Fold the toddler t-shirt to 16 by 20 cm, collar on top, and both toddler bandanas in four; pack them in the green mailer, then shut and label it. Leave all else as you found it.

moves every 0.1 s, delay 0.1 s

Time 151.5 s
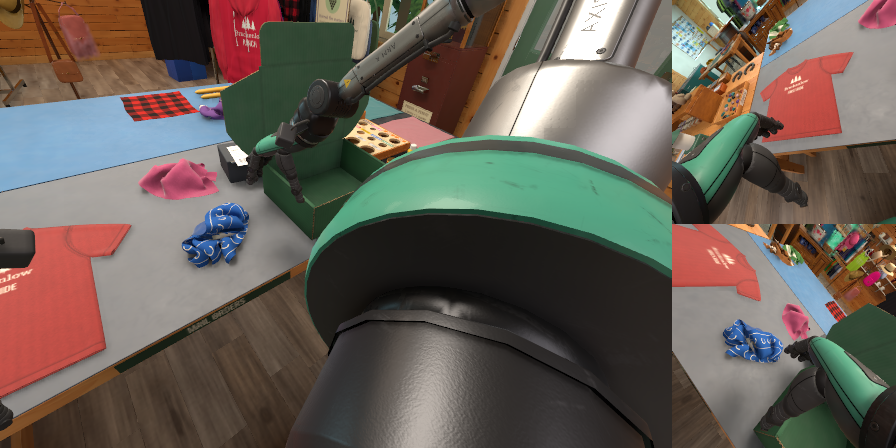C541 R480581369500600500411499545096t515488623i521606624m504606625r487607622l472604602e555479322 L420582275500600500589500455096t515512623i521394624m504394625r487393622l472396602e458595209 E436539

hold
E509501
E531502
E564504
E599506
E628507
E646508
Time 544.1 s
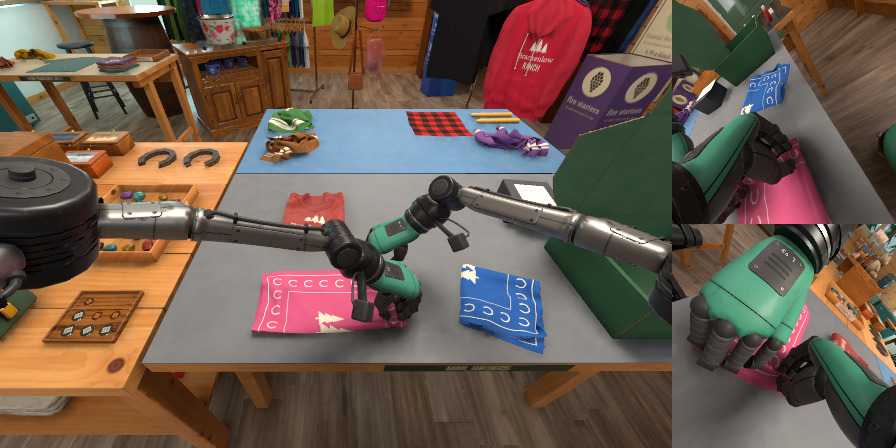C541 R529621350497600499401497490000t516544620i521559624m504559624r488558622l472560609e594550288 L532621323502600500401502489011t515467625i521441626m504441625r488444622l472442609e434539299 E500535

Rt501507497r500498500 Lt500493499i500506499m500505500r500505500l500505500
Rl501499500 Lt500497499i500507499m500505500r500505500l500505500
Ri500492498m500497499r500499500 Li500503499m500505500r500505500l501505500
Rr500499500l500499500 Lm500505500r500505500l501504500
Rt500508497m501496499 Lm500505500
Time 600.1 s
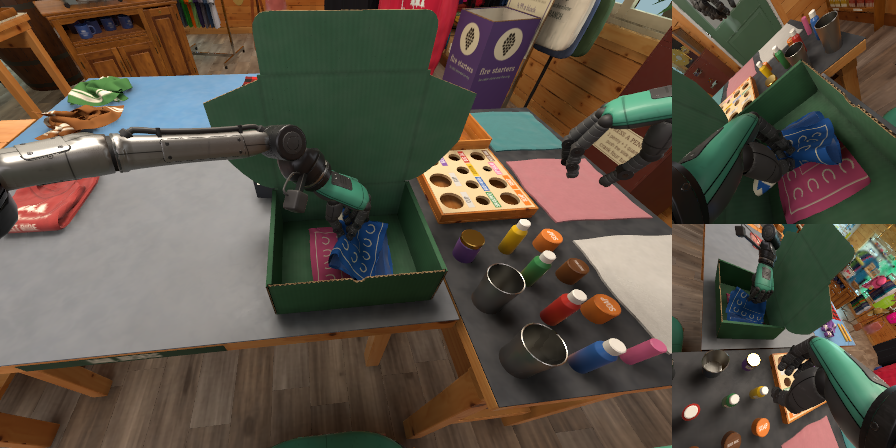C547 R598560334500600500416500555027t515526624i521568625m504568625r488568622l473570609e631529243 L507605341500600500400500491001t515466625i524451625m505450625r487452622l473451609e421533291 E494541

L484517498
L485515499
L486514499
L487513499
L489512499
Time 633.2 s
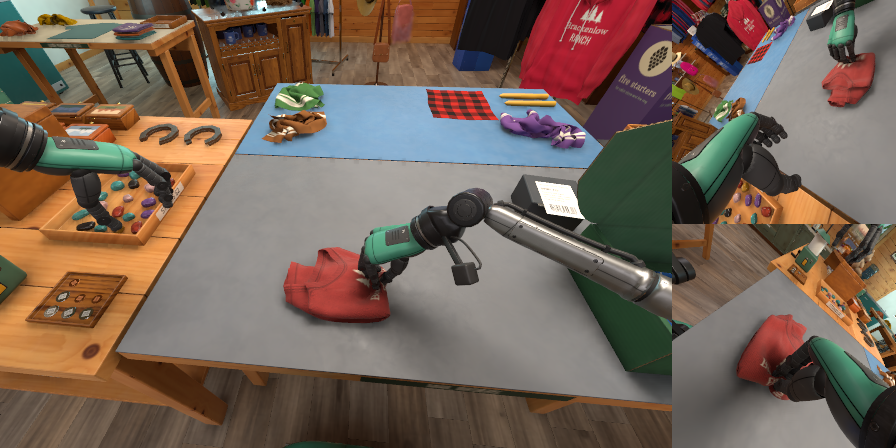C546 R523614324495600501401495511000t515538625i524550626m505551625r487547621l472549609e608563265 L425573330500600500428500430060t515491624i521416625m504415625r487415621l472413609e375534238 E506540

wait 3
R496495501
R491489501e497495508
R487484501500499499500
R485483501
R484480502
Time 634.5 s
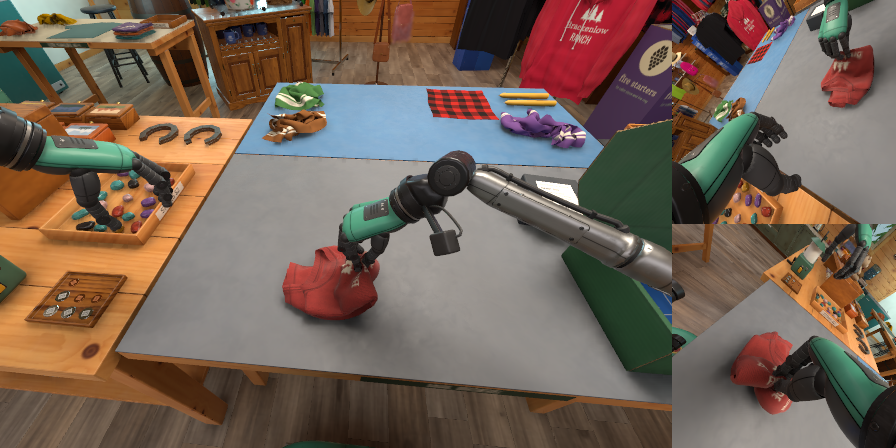C546 R512596325498600501400498509000t515538625i524550626m505551625r487547621l472549609e602558274 L425573330500600500428500430060t515491624i521416625m504415625r487415621l472413609e375534238 E506540

R499466500500498499500
R500464500499498499500
R500463500499498499500e497482510
R500463500500498499500
R501465500500497499500
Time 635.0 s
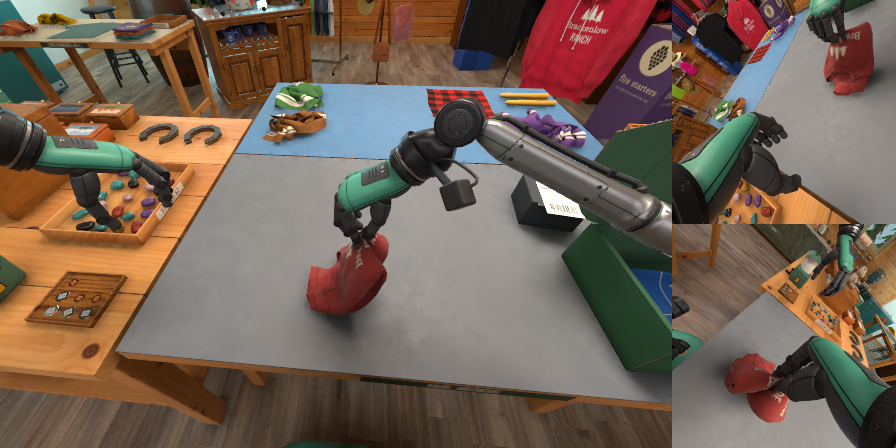C546 R512578325499600500400499505000t515538625i524550626m505551625r487547621l472549609e601550278 L425573330500600500428500430060t515491624i521416625m504415625r487415621l472413609e375534238 E506540

R503467500500497499500
R510469499500497500500
R518470498500497500500
R526472498500497500500
R530476497499497500500
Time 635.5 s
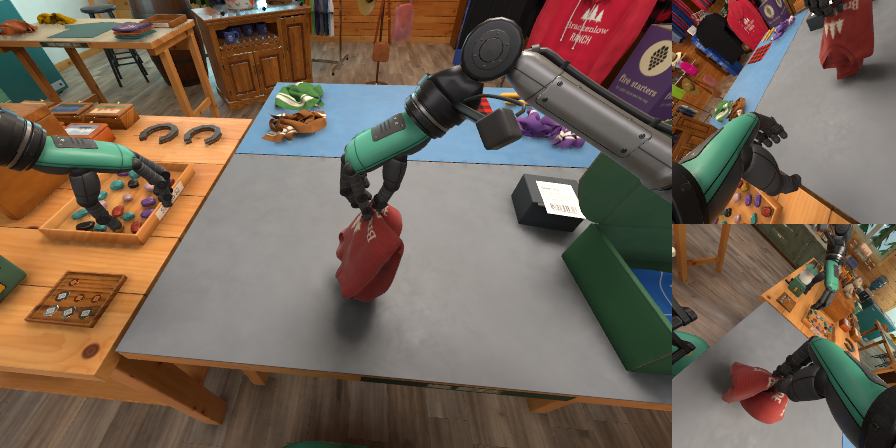C546 R518563325500600501400500500000t515538625i524550626m505551625r487547621l472549609e603544279 L425573330500600500428500430060t515491624i521416625m504415625r487415621l472413609e375534238 E506540

R530484497499497500500
R529490497500497500500
R527496497500497499500e514496488
R525499497e513496488
R523502498499498499500e512497488
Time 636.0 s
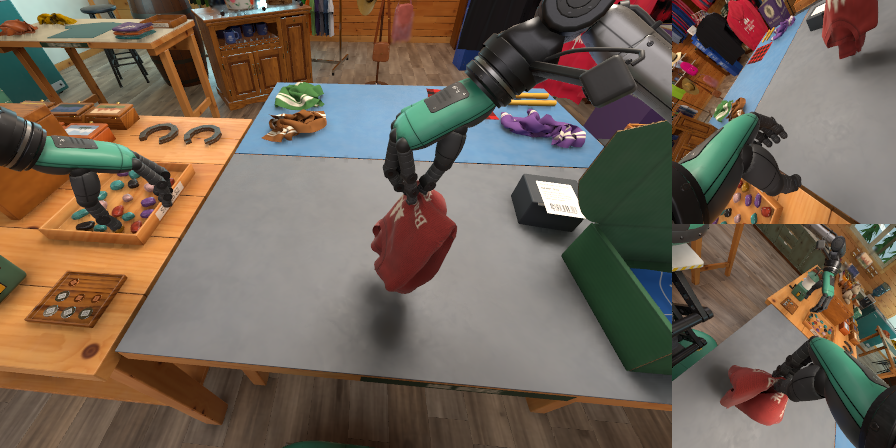C546 R532558323500600501400500495000t515538625i525550626m505551625r487547621l472549609e610542273 L425573330500600500428500430060t515491624i521416625m504415625r487415621l472413609e375534238 E506540

R522503498e510501488
R520504498500499500500e509502489
R517505498500499500500
R511503499
hold
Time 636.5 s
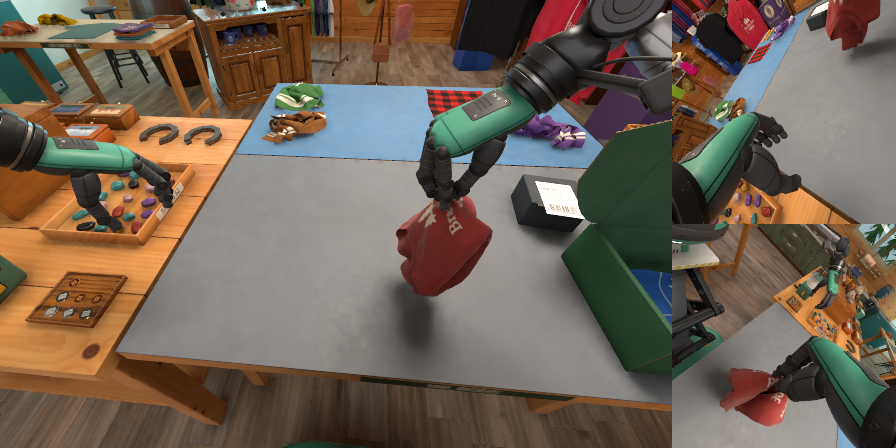C546 R542560322500600500400500493000t515538625i525550626m505551625r487547621l472549609e614543268 L425573330500600500428500430060t515491624i521416625m504415625r487415621l472413609e375534238 E506540

hold
hold
hold
hold
hold
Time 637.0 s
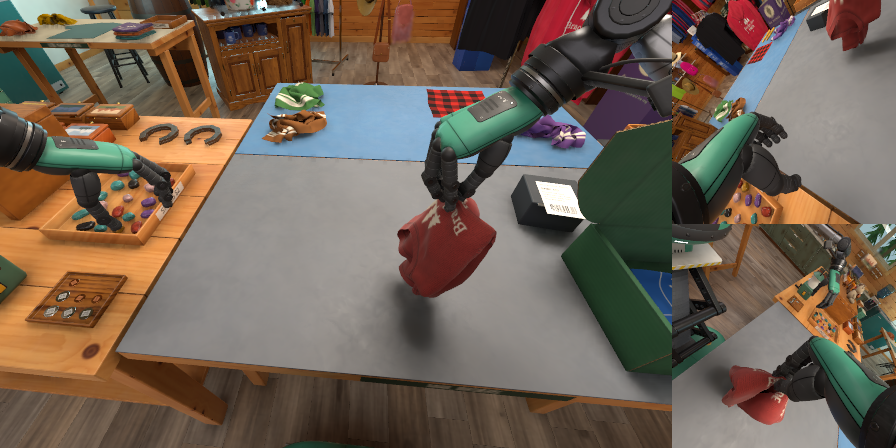C546 R542560322500600500400500493000t515538625i525550626m505551625r487547621l472549609e614543268 L425573330500600500428500430060t515491624i521416625m504415625r487415621l472413609e375534238 E506540

hold
hold
hold
hold
hold
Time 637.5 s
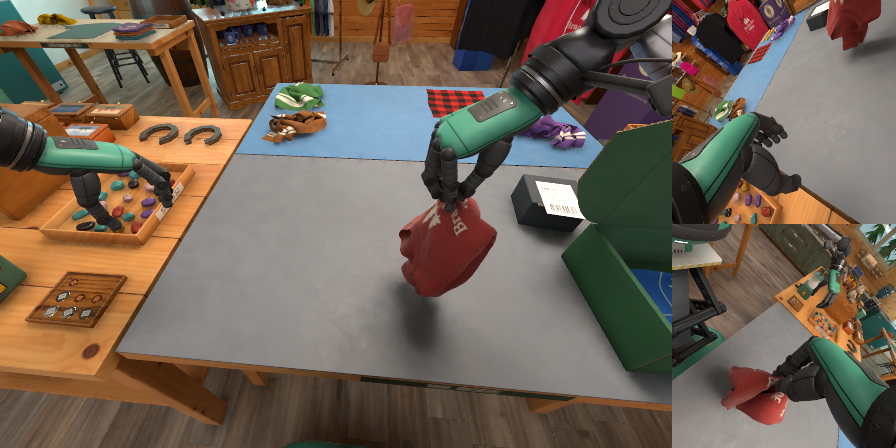C546 R542560322500600500400500493000t515538625i524550626m505551625r487547621l472549609e614543268 L425573330500600500428500430060t515491624i521416625m504415625r487415621l472413609e375534238 E506540

hold
hold
hold
hold
hold
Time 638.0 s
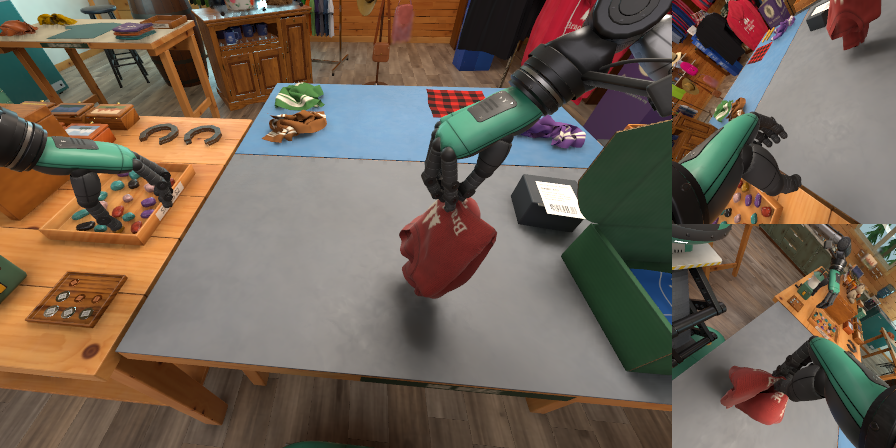C546 R542560322500600500400500493000t515538625i525550626m505551625r487547621l472549609e614543268 L425573330500600500428500430060t515491624i521416625m504415625r487415621l472413609e375534238 E506540

hold
hold
hold
hold
hold
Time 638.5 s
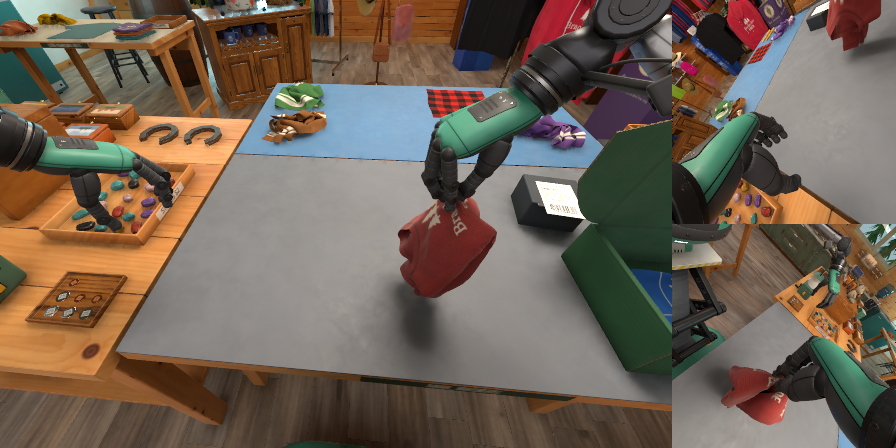C546 R542560322500600500400500493000t515538625i524550626m505551625r487547621l472549609e614543268 L425573330500600500428500430060t515491624i521416625m504415625r487415621l472413609e375534238 E506540

hold
hold
hold
hold
hold
R496504500500500498500
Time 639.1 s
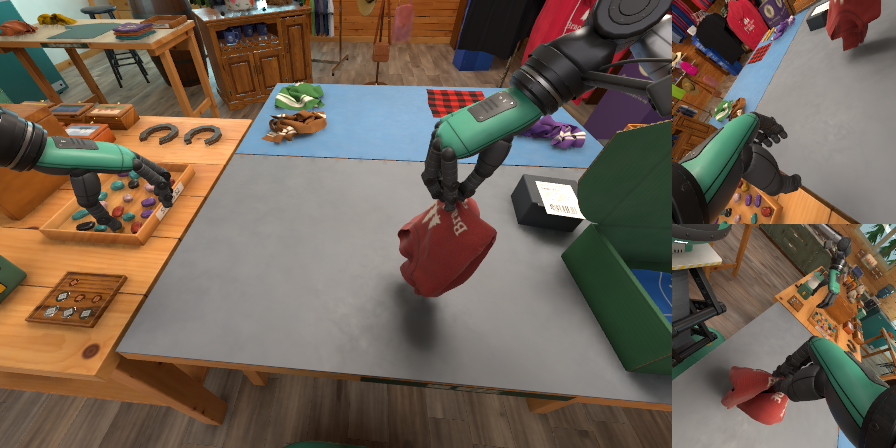C546 R542560322500600500400500493000t515538625i525550626m505551625r487547621l472549609e614543268 L425573330500600500428500430060t515491624i521416625m504415625r487415621l472413609e375534238 E506540

R491509500500500496500
R486512500501499494500
R484513501501499494500
R483514501501500494500
R482515502501501494500
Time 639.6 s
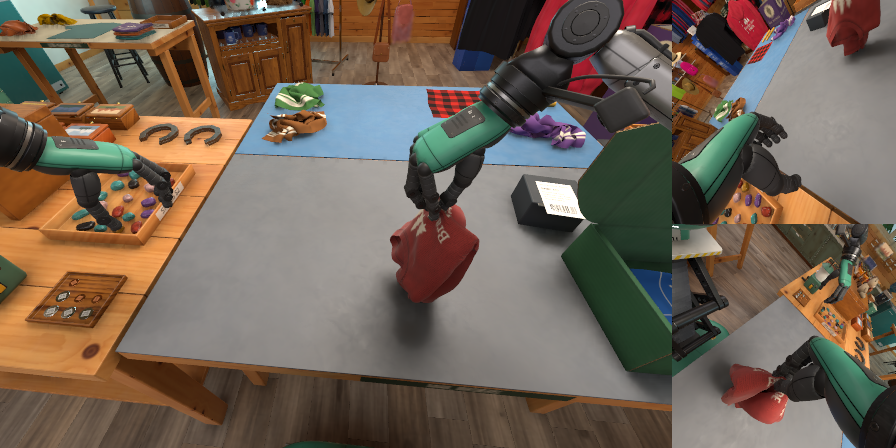C546 R536566323509600501401509493000t515538625i524550626m505551625r487547621l472549609e610544272 L425573330500600500428500430060t515491624i521416625m504415625r487415621l472413609e375534238 E506540

R479515502501501495500
R477516502500501495500
R475516502500501495500
R474517502500501495500
R473517502501501496500
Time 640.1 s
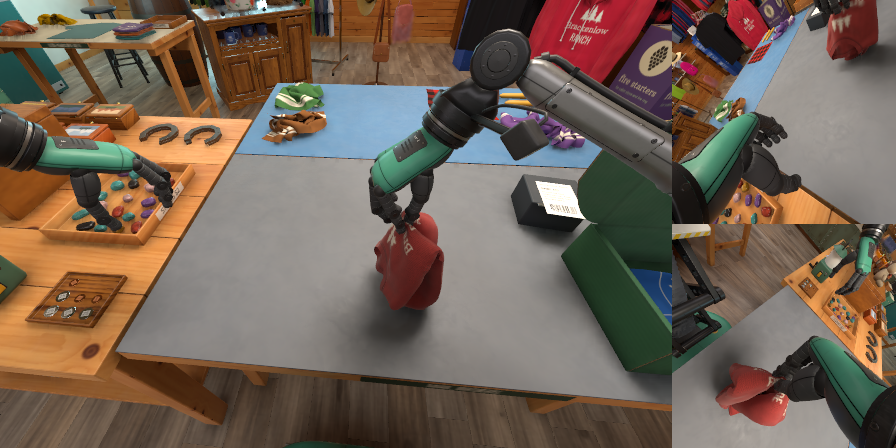C546 R523575324519598500402519495000t515538625i524550626m505551625r487547621l472549609e602546279 L425573330500600500428500430060t515491624i521416625m504415625r487415621l472413609e375534238 E506540

R473518502501501495500e480501514
R473519502501501495500e479500514
R472520503501501495500
R472521503501502495500
R472521502500502495500
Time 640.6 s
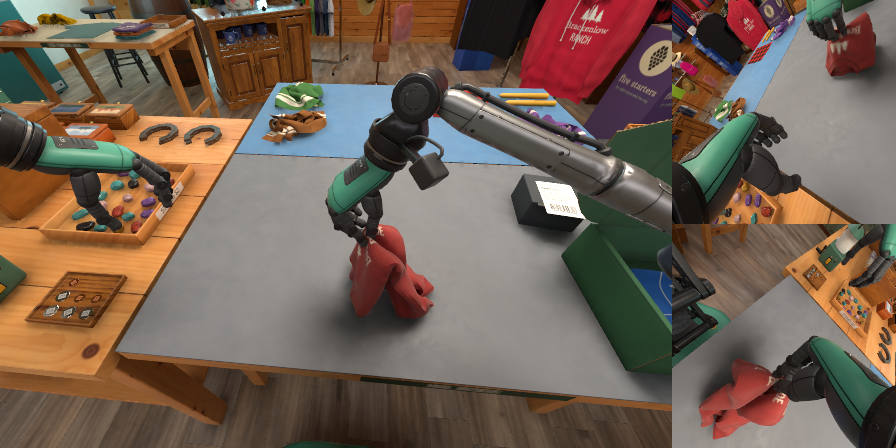C546 R511584326527596501404527497000t515538625i524550626m505551625r487547621l472549609e590547286 L425573330500600500428500430060t515491624i521416625m504415625r487415621l472413609e375534238 E506540

R473521502500502495500
R473521502501502496500
R474522502501502496500
R475522502501502496500
R476522502501502496500
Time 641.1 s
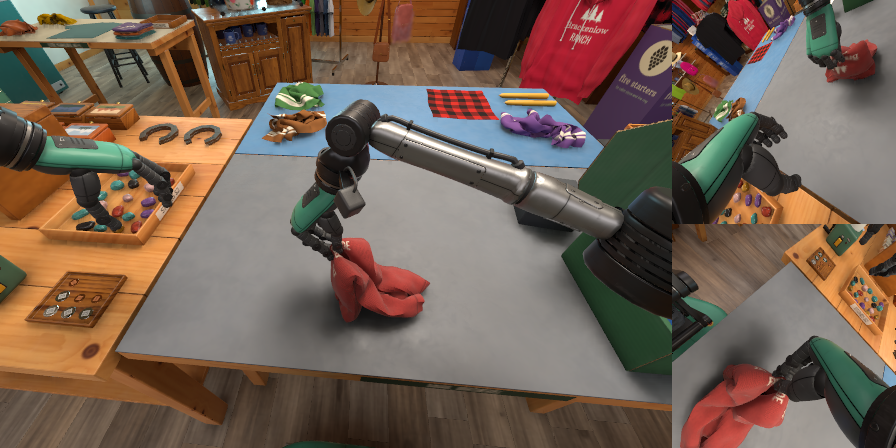C546 R497596327536593499407536501000t515538625i524550626m505551625r487547621l472549609e577549291 L425573330500600500428500430060t515491624i521416625m504415625r487415621l472413609e375534238 E506540

R477521502500502497500
R479520502500502497500
R480520502
R481518502501502498500
R482517502
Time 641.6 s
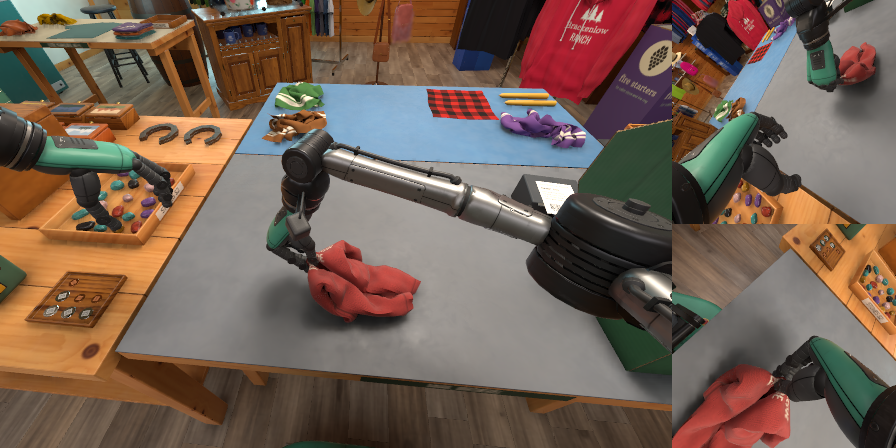C546 R487606328540592498408540504000t515538625i524550626m505551625r487547621l472549609e564552292 L425573330500600500428500430060t515491624i521416625m504415625r487415621l472413609e375534238 E506540

R484516501501502499500
R486515501500501499500
R488513501500501499500e485500500
R490511501500501499500
R494506501
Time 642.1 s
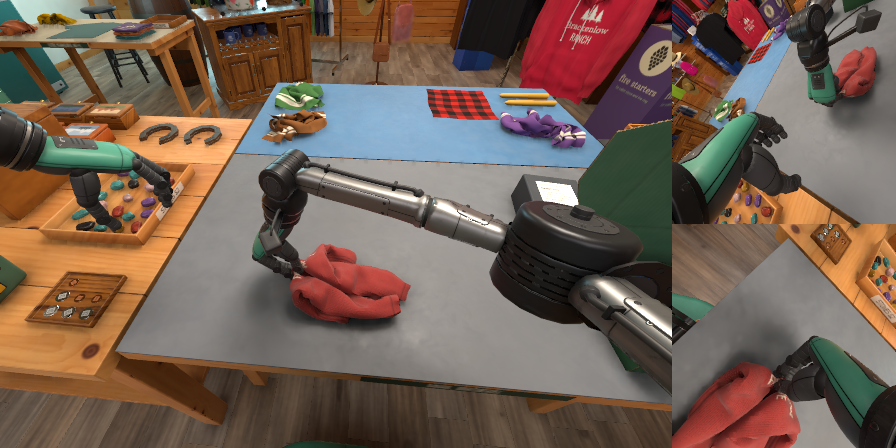C546 R481613329542591497410542506000t514538625i524550626m505551625r487547621l472549609e555554292 L425573330500600500428500430060t515491624i521416625m504415625r487415621l472413609e375534238 E506540

R498503500
hold
hold
hold
hold
Rt503526489i495488495m500496497r500503501l499503501 L503500499500502500500t500497500i500501500r500502500l500502500
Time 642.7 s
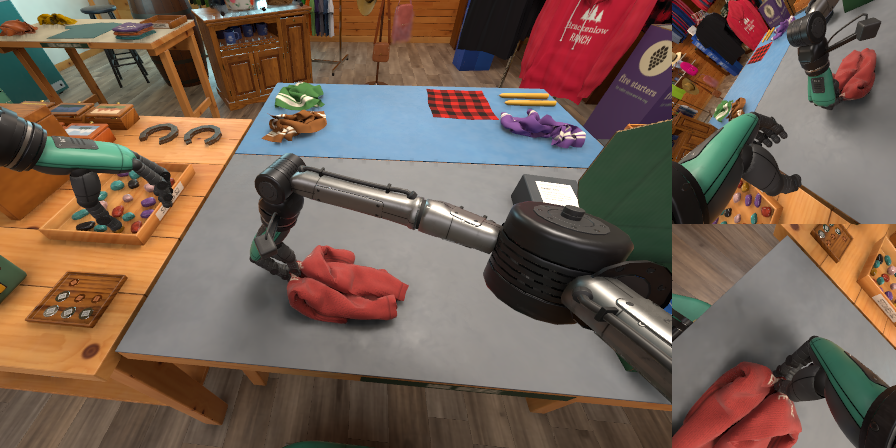C546 R480614329542591497410542506000t514538625i524550626m505551625r487547621l472549609e555554292 L425573330500600500428500431060t515491624i521416625m504415625r487415621l472413609e375534238 E506540

R499499500t501506497i497503500m499510501r499513502l497513502 L507501498500505500500t500491500i500504500m500502500
Rt501482499i499523501m499523501r499530502l498526502 L510502497500508500500t500497500i500501500m500501500
R499499500t502473499i500529500m500526500r500530501l500527500 L512503496500509500500t500492500i500505500m500504500
R499499500t502472499i499528498m500519499r501519499 L514503496500510500500t500504500i500499500m500501500
Rt500486499i499515498m500511499r501509498l502509498 L515504495500510500500i500499500
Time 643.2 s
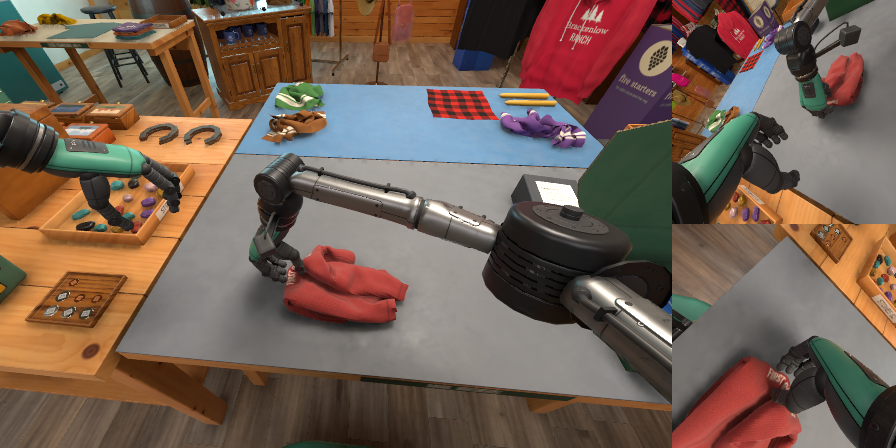C546 R479614329542591497410542506047t515515624i521577626m504577625r487579623l471578611e554554292 L430574329500600500420500440050t515483625i521419626m504418625r487417621l472415609e375533240 E506540

R499499500t500496500m500505500r501504498l502506498 L516505495500511500500i500498500
R499498500r500503499 L518505494500512500500
R498494501500500502500 L520505493500513500500
R499489501501501504500l500501500 L521506493500513500500
R500484502501501506500 L522507492500514500500
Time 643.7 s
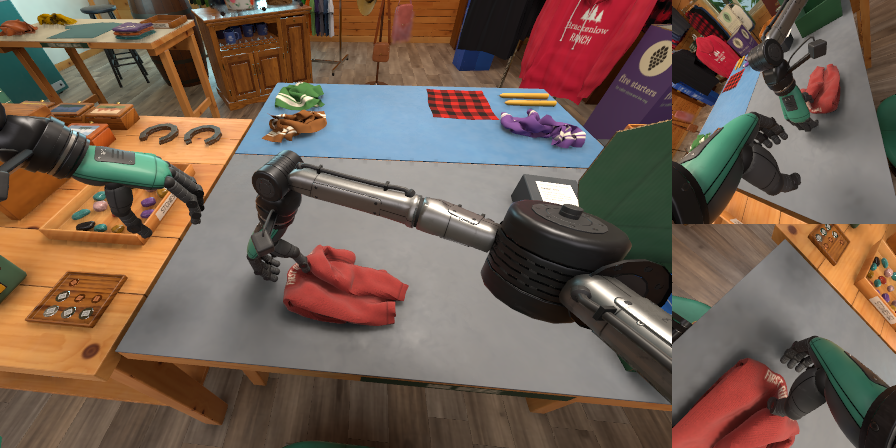C546 R479611329539592497408539507057t515511624i521583625m504582625r487583621l473585609e555553292 L440577326500600500408500460056t515489624i521418626m504418625r487417621l472415609e376531245 E506540

R500482503501501508500 L522508492500514500500
R501481505500501509500 L522508492500514500500
R501481506500501510500 L523508492500514500500
R503481507500501509500 L523508491500513500500
R505482508501500509500 L523508491500512499500
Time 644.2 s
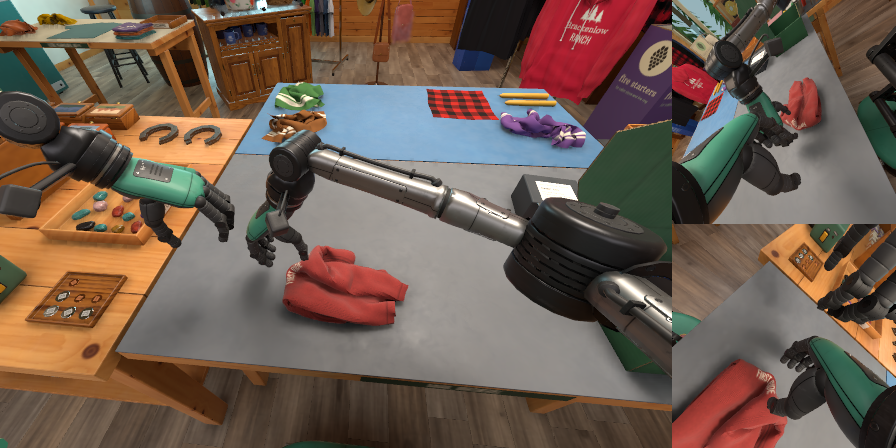C546 R479602332525597498404526509057t515511624i521583625m504582625r487583621l472585609e562553292 L451581322500600500402500481056t515489624i521418626m504418625r487417621l472415609e377529253 E506540

R507482510501500509500 L523509491500511499500e505493517
R510484512501501509500 L523509491500511500500
R512485514501501509500 L522508491500510500500
R514488514500501509500 L521510491500509500500
R515489514500501508500 L519508493500508500500
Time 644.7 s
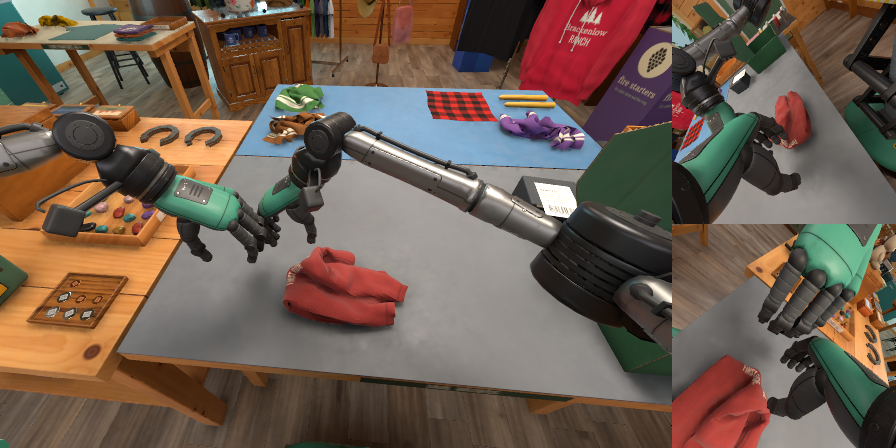C546 R483595338510600499401510510057t515511624i521583625m504582625r487583621l472585609e570554291 L462586318500600500400500500056t515489624i521418626m504418625r487417621l472415609e380527261 E506540

R514491514501500507500 L517508493500508500500
R513493512501500506500 L515507493500507499500
R512495510500500505500 L513506494500505499500e505495511
R507497506 L508502497500503500500e504495507
R503499502500500501500 L503500499
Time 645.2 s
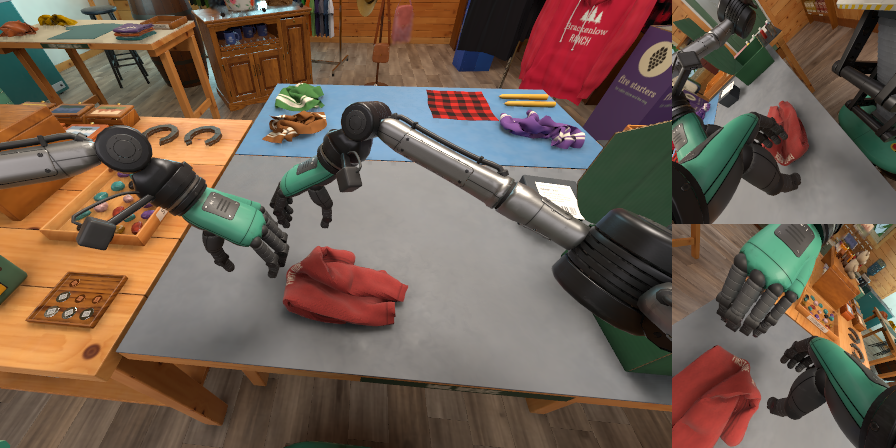C546 R489592343500600500401500510057t515511624i521583625m504582625r487583621l472585609e575555289 L469589314500600500401500510056t515489624i521418626m504418625r487417621l472415609e383525267 E506540

hold
hold
hold
hold
hold
hold
